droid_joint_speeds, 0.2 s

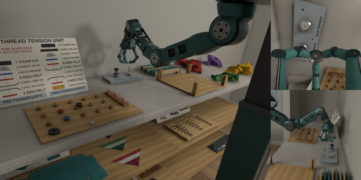R joints -1 55 72 -14 -89 -162, 674 -14 125, -1 1 -100, -93 37 1, 34, tips 0 -26 136, 22 12 136, -21 12 136. Torso joints 613. Base. Camera -267 725 431, 69 -62 -37, -63 -77 9

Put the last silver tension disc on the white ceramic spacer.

[0.29, 0.50, -1.14, 0.03, 0.64, 0.06, 0.87, 0.000, 0.000, 0.000, 0.000, 0.000, 0.000, 0.000, 0.000, 0.000, 0.000, 0.000, 0.000, 0.00]
